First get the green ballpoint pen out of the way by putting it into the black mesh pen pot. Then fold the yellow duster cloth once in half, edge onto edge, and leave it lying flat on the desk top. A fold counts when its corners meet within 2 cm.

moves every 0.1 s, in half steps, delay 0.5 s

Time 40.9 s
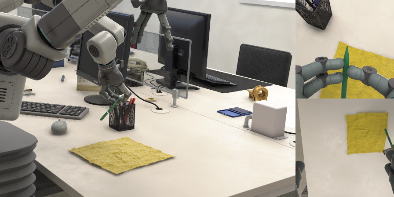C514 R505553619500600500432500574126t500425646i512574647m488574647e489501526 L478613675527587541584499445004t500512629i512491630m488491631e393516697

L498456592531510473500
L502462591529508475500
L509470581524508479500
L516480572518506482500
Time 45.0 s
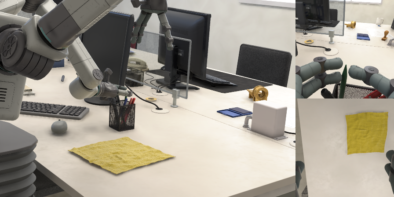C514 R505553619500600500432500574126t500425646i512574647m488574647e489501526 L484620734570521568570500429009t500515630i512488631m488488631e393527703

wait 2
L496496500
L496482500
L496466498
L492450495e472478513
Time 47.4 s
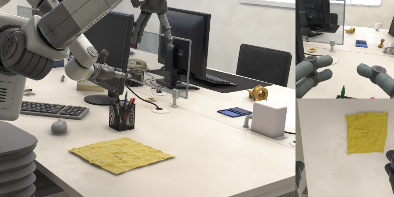C514 R505553619500600500432500574126t500425646i512574647m488574647e489501526 L480601730570521568570500429047t500532640i512468642m488468642e382514704

R496508502500496500500t500503500i500498500m500498500 L495496487496496504500t500498499i500503500m500503500
R496520504500490500500t500508500i500492500m500492500 L493496473491490509500t500491500i500509500m500508500
R497528506500484500500t500512500i500488500m500488500 L490494463487484513500t500489500i500512500m500512500
R497532506500480500500t500511500i500489500m500489500 L490494459482480514500t500489500i500511500m500511500
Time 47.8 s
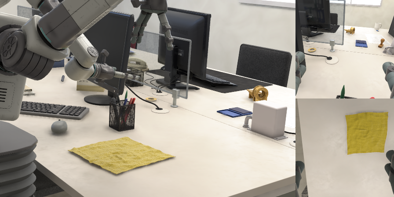C514 R505553619500600500432500574126t500425646i512574647m488574647e489501526 L480601730570521568570500429126t500573647i512427647m488427647e382514704

R495538508500474500500t500508499i500490499m500490499 L491494453476474518500t500492500i500511500m500511500e504504500
R495538510500470498500t500506500i500489500m500489500 L491494453472472519500t500494500i500511500m500511500e501512508
R495538510500468498500t500505500i500489500m500489500 L489496457470472519500t500495500i500511500m500511500e508512503
R495540510500464500500t500506500i500488500m500488500 L491494457468470519500t500494500i500511500m500511500e514512498
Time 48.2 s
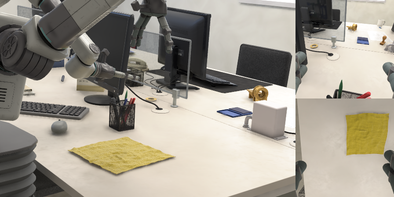C514 R505556620500600500429500570121t500431646i512568647m488568647e490501526 L479601726566527571573500432119t500569646i512433647m488432647e383513703

R495540508500462500500t500507500i500489500m500489500 L491492457468470517500t500493500i500511500m500511500
R497538508500462500500t500508500i500489500m500489500 L490494459466470514500t500492500i500511500m500511500
R495536508500462500500t500508500i500488500m500488500 L490496461464468512500t500492500i500511500m500511500
R495534508502464500500t500509500i500488500m500488500 L492496465467468510500t500491500i500512500m500512500
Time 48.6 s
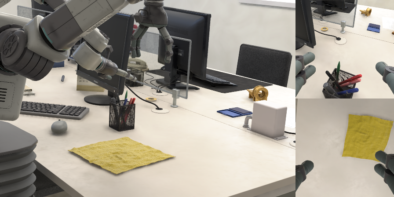C514 R504564622500600500416500555096t500441646i512555647m488555647e492504528 L477601717547547575585499447095t500559646i512446647m488446647e384512702

R495534508500464500500t500509500i500488500m500488500e517520512 L492496465465470508500t500491500i500512500m500512500
R495532506500464500500t500509500i500488500m500488500 L492494467465470504500t500491499i500512499m500512499
R495534508500464498500t500509500i500489500m500489500 L490496467466468502500t500491499i500511499m500511499
R495534506500464498500t500512500i500494500m500494500 L490496467468468501500t500489500i500505500m500506500
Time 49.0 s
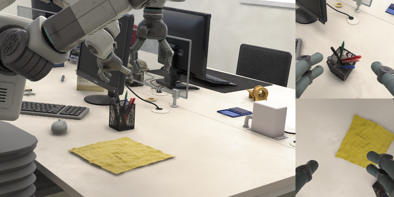C514 R504574623500600499404500529075t500449646i512541647m488541647e495507530 L475601707523569568595500468074t500551646i512459647m488459647e386514702

R495534506500462500500t500512500i500496500m500496500 L488496464466468500500t500488500i500504500m500504500
R497534506500464500500t500512500 L490496465466468498500t500488500
R495536506500464500500t500503499i500495499m500495499 L488498462466466494500t500498500i500503500m500503500
R495536506500464500500t500510496i500490497m500490497 L488500462469466493500t500496499i500505499m500505499
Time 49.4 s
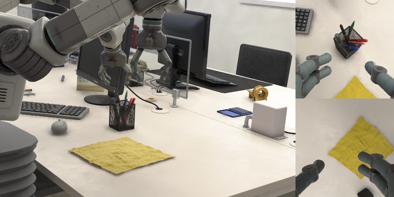C514 R504582625500600500400500502051t500460646i512527647m488527647e498510531 L474601699505586551600500491050t500540646i512473647m488473647e388519703

R495534506500468500500t500502500i500499500m500499500e515522514 L486500460471466491500t500496500i500501500m500501500
R497532506502470500500t500508499i500497499m500497499 L486502458473466491500t500495499i500501500m500501500
R498532504500472500500t500500501i500505501m500505501 L485504454477466491500t500499500i500498500m500498500
R498530502500474500500t500499501i500504501m500504501 L487506454483466492500t500499500
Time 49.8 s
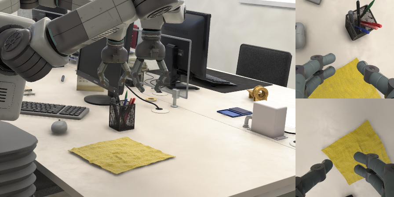C514 R504590626500600500403500474032t500473646i512522647m488522647e500513534 L472601691496596528599500516032t500527646i512478646m488478647e388524706

R496530504500476498500t500498501 L485510454488468495500
R496528502500480498500 L487512454496470498500e507498495
R498526502500482500500 L488518459500474498500e513498491
R498524500500484500500 L489522469500480500500e515502492
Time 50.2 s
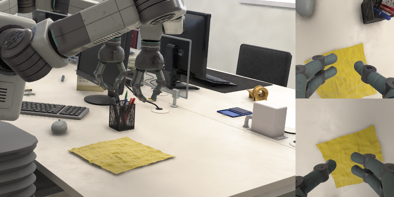C514 R503598628500600500412500452021t500479645i512517646m488517646e503517536 L469602681497600506591500541026t500523645i512480646m488480646e384528711

R498524500500486500500 L492528479500484500500
R498516502502490500500 L495520489500490500500
R496508502 L494512495
L496502500500498500500
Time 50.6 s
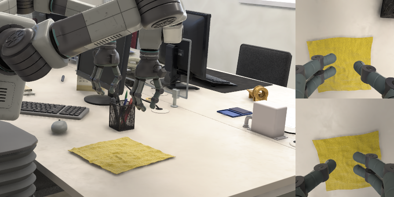C514 R503605628500600500422500438026t500478645i512521647m488521647e504519538 L467604672500600500579500561027t500523645i512479646m488479646e383529712

hold
hold
hold
hold
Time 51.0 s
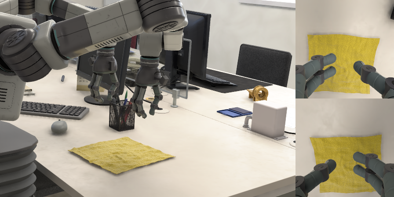C514 R503610628500600500428500431027t500478645i512521647m488521647e505521539 L466610668500600500573500569027t500523645i512478646m488479646e385530711

R496496500
R496494500
hold
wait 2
R496516500 L498516502
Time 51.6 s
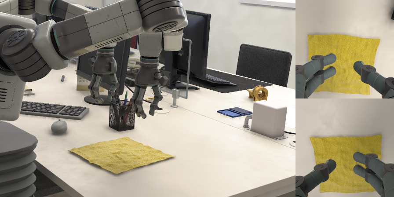C514 R503610629500600500428500431027t500478645i512521647m488521647e505521539 L466610668500600500572500569027t500523645i512478646m488479646e385530711

R496536502 L496536502
R496558502 L496558502
R496572502e513528532 L496572502
R496580504e514534536 L496580502
R496582504e514536538 L496582502
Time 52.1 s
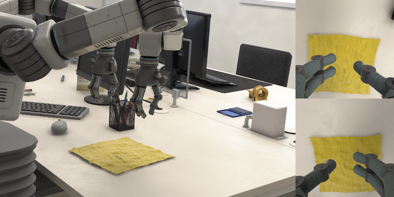C514 R503610629500600500428500431027t500478645i512521647m488521647e505521539 L466610668500600500572500569027t500523645i512478646m488479646e385530711

R496580502500498498500e512534538 L496578502
R496570502 L496568500498498498500
R496562500 L494562499
R498546502500500500500 L498546504500500498500
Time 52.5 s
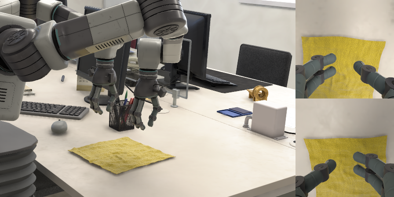C514 R503622629500600500428500431027t500478645i512521647m488521647e507525543 L466622668500600500572500569027t500523645i512478646m488479646e387536711

R496536500 L496538500
R496528500 L498528498
R498520500 L498520500
R498512500 L498512500
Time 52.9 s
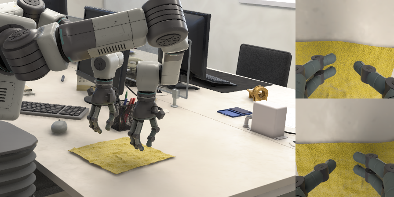C514 R502640629500600500428500430027t500478645i512521647m488521647e509531550 L465640668500600500572501569027t500523645i512478646m488479646e390544711

R498504500 L496506500
hold
Li500500501
hold
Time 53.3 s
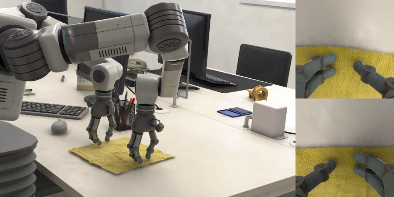C514 R502649630500600500428500430027t500478645i512521647m488521647e510535554 L465649668500600500572500569027t500523645i512478646m488479646e391549711

Rt500502500i500498500m500497500 Lt500498501i500501501m500502501
Rt500505500i500495500m500495500 Lt500496500i500504500m500504500
Lt500495500
Rt500505500i500496500m500495500 Lt500495500i500504500m500505500
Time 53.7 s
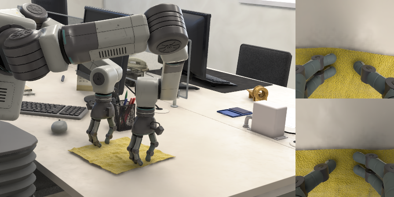C514 R502651630500600500428500430026t500478645i512521646m488521647e510536555 L465651668501600500572500569027t500523645i512479646m488479646e392550710

Rt500504500i500496500m500495500 L498500500t500495500i500504500m500504500
Rt500504500i500496500 Lt500496500m500504500
R498502498t500504500i500496500m500496500 Lt500495500i500504500m500505500
R498500498t500504500i500496500m500496500 Lt500496500i500504500
Rt500504501i500496501m500496501 Lt500496500m500504500
Rt500504501m500496501 L496502500t500496500i500504500m500504500
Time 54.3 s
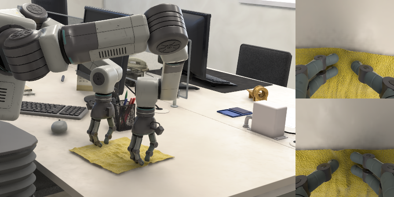C514 R502651630500600500428500430017t500483645i512516646m488516646e510536555 L465651668501600500572500569018t500518645i512483646m488483646e392550710

Rt500504500i500496500m500496500 Lt500496500m500504500
Rt500505500i500495500m500495500 Lt500496501i500503501m500504501
Rt500505500i500495500m500494500 L496500500t500496500i500504500m500504500
Rt500505500i500495500 Lt500495500i500504500m500505500
